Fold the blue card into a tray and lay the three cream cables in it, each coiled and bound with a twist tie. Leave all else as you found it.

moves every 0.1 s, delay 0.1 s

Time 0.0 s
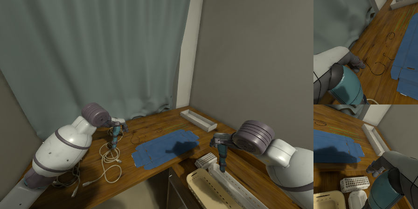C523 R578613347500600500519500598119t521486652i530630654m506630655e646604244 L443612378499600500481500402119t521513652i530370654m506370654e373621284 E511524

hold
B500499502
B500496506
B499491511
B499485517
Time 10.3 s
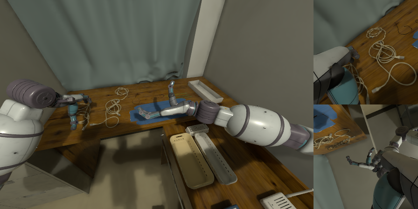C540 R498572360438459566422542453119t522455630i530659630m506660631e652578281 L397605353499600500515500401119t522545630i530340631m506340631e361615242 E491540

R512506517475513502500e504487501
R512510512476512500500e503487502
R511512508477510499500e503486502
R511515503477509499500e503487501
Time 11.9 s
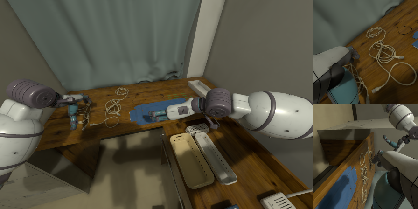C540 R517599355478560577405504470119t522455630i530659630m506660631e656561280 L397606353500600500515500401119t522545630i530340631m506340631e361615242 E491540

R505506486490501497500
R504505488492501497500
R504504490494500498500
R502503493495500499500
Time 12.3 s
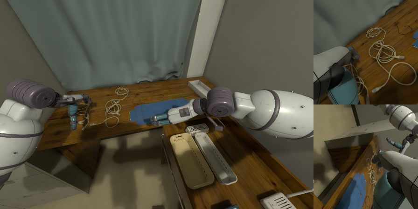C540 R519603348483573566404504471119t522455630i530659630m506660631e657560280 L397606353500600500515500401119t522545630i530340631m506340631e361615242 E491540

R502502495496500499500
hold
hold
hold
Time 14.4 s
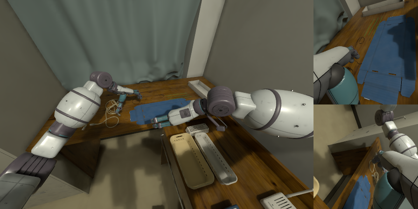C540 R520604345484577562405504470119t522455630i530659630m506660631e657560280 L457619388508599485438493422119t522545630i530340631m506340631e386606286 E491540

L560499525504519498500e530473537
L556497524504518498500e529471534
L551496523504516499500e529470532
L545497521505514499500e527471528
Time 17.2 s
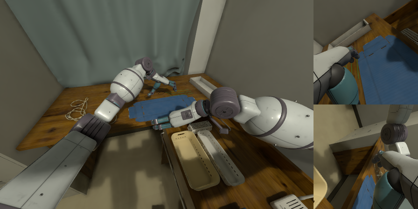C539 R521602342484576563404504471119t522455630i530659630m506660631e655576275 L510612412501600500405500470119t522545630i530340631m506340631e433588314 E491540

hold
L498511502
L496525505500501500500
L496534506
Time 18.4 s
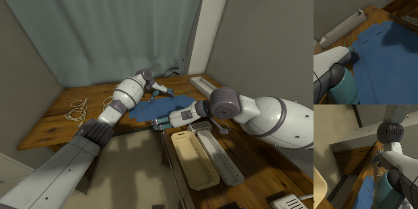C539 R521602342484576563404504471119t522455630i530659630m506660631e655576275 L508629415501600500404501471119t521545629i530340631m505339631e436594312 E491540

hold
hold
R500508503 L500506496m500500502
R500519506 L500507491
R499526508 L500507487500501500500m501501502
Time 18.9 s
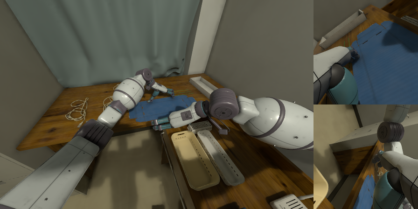C539 R521605342484577562404504471119t522455630i530659630m506660631e655576275 L508629414500600501404500470119t520545629i530340631m505338630e435594312 E491540

R499527508 L500507486
R499527507 L500507485t503499501m502504502
R499527507 L500507485t505499501m502504502
R500527507 L500507485499500500500m502505503
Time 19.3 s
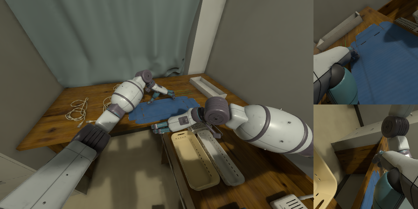C539 R520616345484577562404504471119t522455630i530659630m506660631e654581274 L508629409500600501404501472119t518545629i530340631m505337630e432598309 E491540

R500527508 L500507485t506498501
R499527507 L500508485499501500500m502506503
R499527507 L500508485
R500527507 L500508486t505498502
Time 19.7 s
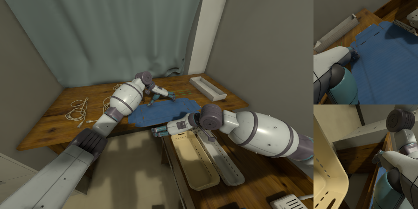C539 R520627348484576562404504471119t522455630i530659630m506660631e652586273 L508629403500600502404501473119t520545630i530340631m506338630e429602306 E491540

R500527508 L500508486498500500500m501506504
R499519506500499500500 L500508489
Lm501507504
R500501501 Lm502507504
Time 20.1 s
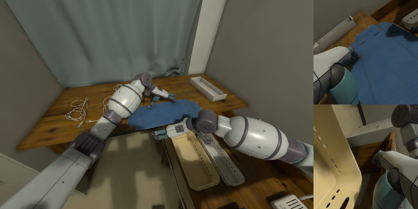C539 R520636351484577562405504470119t522455630i530659630m506660631e650590272 L509629399500600501404501473119t521545630i530340631m505338631e427605304 E491540

hold
Lm503507504
R498500508
R496500519 Lm503508505
R495493523
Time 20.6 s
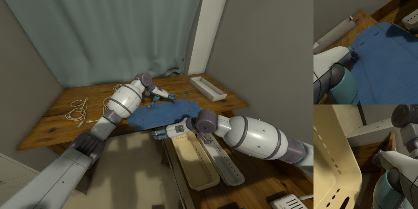C539 R520636351484577562405504470119t522455630i530659630m506660631e650590273 L509629399501600501404501473119t522545630i530340631m505339631e427605304 E491540

R495484520
R497473514499500500500
R498466513498501499500t498500500 Lt504497502
R498463515495501498500
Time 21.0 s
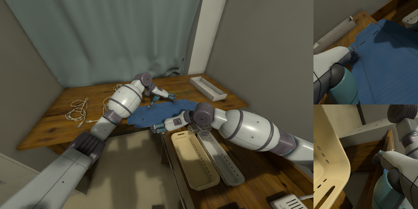C539 R518630358483577562405504469119t524455630i530659630m508661630e647590278 L509629399501600501404501473119t521545630i530340631m506339631e426605304 E491540

R497463518493501498500t496500500m496498502 L499510499t505497502
R496465522490501498500t496501500
R495467525488501497500t495501500m496497503
R494468528487501496500m496496503
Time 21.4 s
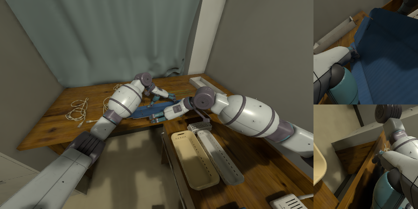C539 R517615364485582556405503469119t523455630i530659630m508663630e643587287 L509629399501600501404501473119t521545630i530340631m506340632e426605305 E491540

R494470529487501496500m496496503
R497489513494501498500e488493517 Lt505497502
R503515491505501501500e513501485 Lm502506503
R507535478511501503500e526508466 Lm501506503
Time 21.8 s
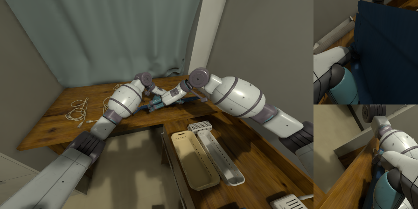C539 R515604371488589544405503469119t522455630i530659630m507660632e634584299 L509629399501600501404501474119t521545630i530340631m507340632e427604304 E491540

R507543477512501503500
R506543481509501502500m498499500
R504543484507501502500t501500500
R503541488504500502500t502500500m500500499
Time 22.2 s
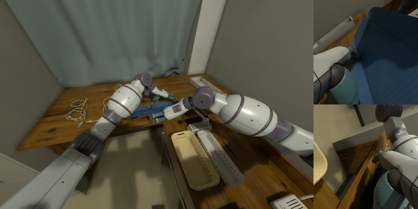C539 R517619362485580558405504470119t519456630i530659630m504659633e644587285 L508629399501600501404501474119t522544630i530340631m507340631e426605304 E491540

R503540490503500501500 Lm500506503
R504530485m502501499
R505519476m502502499
R505508479 L500499497
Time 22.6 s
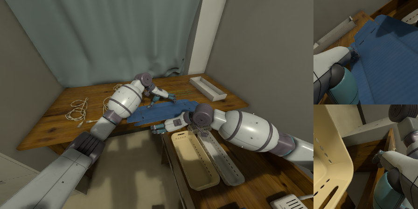C539 R518635357484577562405504470119t521456630i530659630m504659632e647591277 L509629399501600501403501474119t523545630i530340631m507340631e426605304 E491540

R503504490500500500500 L501486494t502497502
L502480488497499499500t501498501m500504503
L504481480493500498500t497502499m499500501e495497500
L507490471490500498500t497503498m499496498
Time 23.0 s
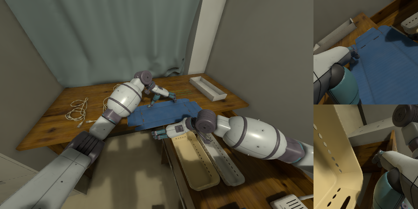C540 R520637351484577562405504470119t521456630i530659630m505660631e650590272 L509625397500600500404500473119t525542632i530340631m507345634e425604304 E491540

L509496465488500498500m499495497
L509501461487500497500
L509501461486500497500e495511491
L506501472490500498500e493504495
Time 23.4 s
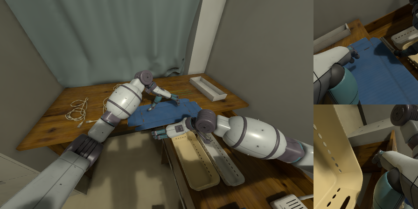C539 R520637351484577562405504470119t521456630i530659630m505660631e650590273 L512622383504599486404500473119t522544631i530340631m506341632e424608301 E491540

L502501488495500499500
hold
hold
R501500506500499500500 L503511497499499500500
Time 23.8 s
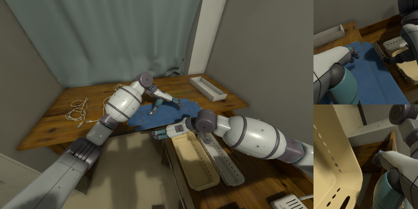C539 R520637351484577562405504470119t521456630i530659630m505660631e650590273 L514622374506597475404499473119t522544630i530340631m506340632e422609300 E491540

R502500512500498500500 L505522494500498500500
R502501515500497500500 L506528492500497500500
R502499515500497500500 L505525494500497500500
R501493510 L504521495
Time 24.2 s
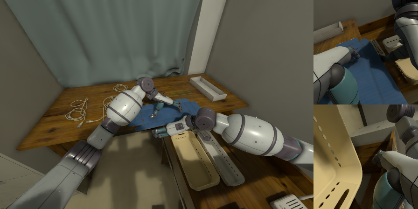C539 R520637355483577561405504468119t521456630i530659630m505660631e649590274 L516628372508597476404500470119t522544630i530340631m506339630e422613297 E491540

R501487506
R501484506 Lm499502505
R500482507t498499499 Lm499504506
R498481509498499499500 L501516498t500499501m499505506
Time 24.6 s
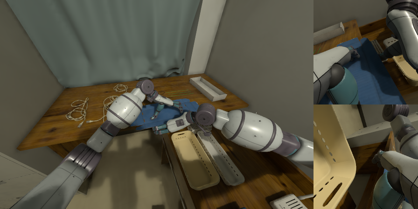C539 R521633358482577561406504467119t524457631i530659630m506660631e649589277 L517629372509597478405502469119t521545629i530340631m507337628e422615296 E491540

R497480512495499498500t495498498 Lm499506506
R497482516492500497500t494497497 Lm499506506
R496486519491500497500t493497497 Lt500498501m499507507
R495490521491500497500t492497497m497500500
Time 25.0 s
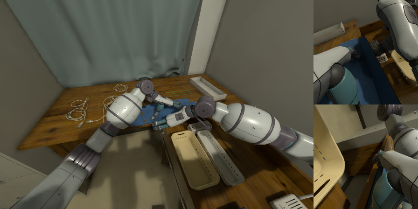C539 R520627361483581556406503466119t525457631i530659630m508660632e646588282 L517629372510597478405502469119t521545629i530340631m506337629e422615296 E491540

R496494520491499497500t491497497m496500500 Lm498508507
R500498506488499496500m494500500 L501516498m499509507
R505502491486500495500t490498497e495493511 L501513499497500503500t502498502
R507505483490500496500t490498497m494500500e502493502 L500502503499500504500m500510508
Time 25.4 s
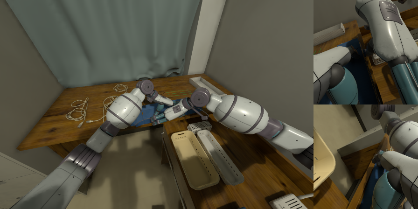C539 R518625365485587547406502466119t525455630i530659630m509660631e640589289 L517629372510597478405503469119t520545629i530340631m505336629e422615296 E491540

R506508482t493498497m496500500e507495494 L498490508501501504500t502498502
R505508484500499499500m499500500 L495478515503500504500t502498502m499510506
R504507487503499500500t500498498m503500500 L493471523505500504500t500500499m500505502
R502505491t505499500 L490476534506500504500t500501499m501496496
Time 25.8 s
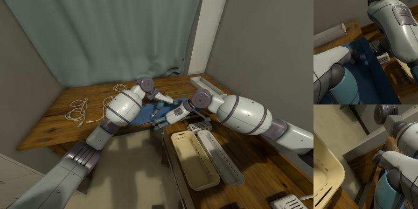C540 R521628356488592537406502466119t515456629i530659630m502660631e643586286 L516625375507598481405501469119t522543631i530340631m505346637e422611298 E491540

R502503496502500500500t506500500 L488487543507500503500t499501499m501493495
Rt505500501m501500500 L486496550507500502500m500494495
R500502500 L485500553508500502500
L485500553508500502500m500499499
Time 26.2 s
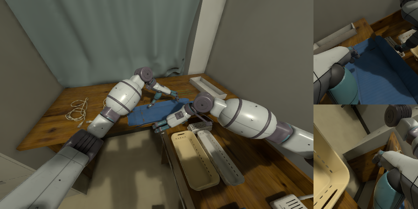C539 R522629354488591540406503466119t519456630i530659630m505660631e645586284 L512618389504599489405500469119t521544630i530340631m506342633e425601306 E491540

L486499549508500502500
L491499531506499502500
L497500512
hold
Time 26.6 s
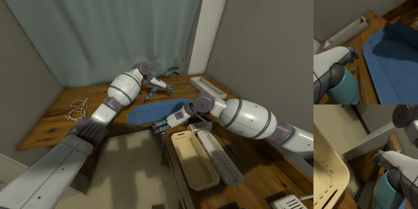C540 R522629354488591540406503466119t521456630i530659630m506660631e645586284 L506618410501600498405500469119t521544630i530340631m506340632e430591312 E491540

hold
R499497503496500499500 L499512500
R499495507493499498500 L500523501
R499494509492499498500 L500527501
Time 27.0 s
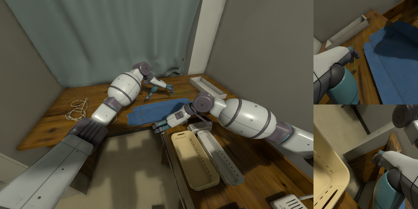C539 R522629354488592539406503466119t521456630i530659630m506660631e644586285 L505619412500600500405500469119t521544630i530340631m506340632e429592312 E491540

R499494509492500498500 L500523500
R498495509494500498500 L501515497
R497497510497500499500 L502510493
R496499510 L503504491
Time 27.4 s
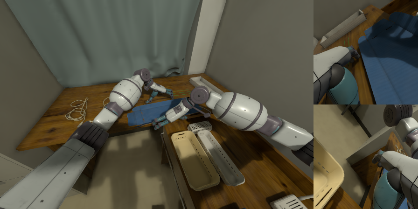C540 R521627357490595529406501465119t521456630i530659630m506660631e639587291 L505628411500600500405500469119t521544630i530340631m506340632e430596309 E491540

R497500510 L503503490
R499501508 L503502492500500500500
R500502505 L502502495t504501500i505501501
R500501503t497501500m498499501 Lt505501500
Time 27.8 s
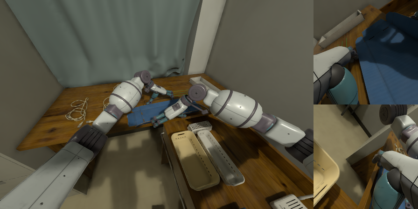C539 R520626361491596528406501465119t523455630i530659630m507661631e637587293 L506630408500600500405500468119t518544630i526340630m506340632e429599308 E491540

Lt506501500i506501501
Rt496501500m497499501 Li507501501
Lt506500500
R499501504 L502500496498501499500t506500500i507501501
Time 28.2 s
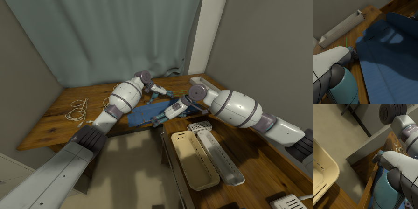C539 R520626361491595528406501465119t522455630i530659630m507661631e637587293 L506630408500600500405500468119t519545630i527340630m506340632e429599308 E491540

R498501507t497501500m498498501 L503497494494501498500
R498501508 L504495492491501497500
R499502505 L505495489489501497500t506501500i506502501e504493505
R500501503 L505499487
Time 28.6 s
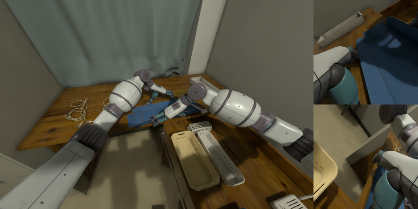C539 R520626362490595528406501465119t522455630i530659630m506661631e636588294 L506629407502600495405500468119t520544630i529340630m506340632e430598309 E491540

R500500504502500500500m496497502 L505505486502501501500t509500500i508502501
R499498508503499501500 L505510485509501503500t510500499
R498496511503499501500t494501500m493497502 L505512485511501503500i509502502
R497496516502500501500m493496502 L506511487508501502500t513500499i510503503
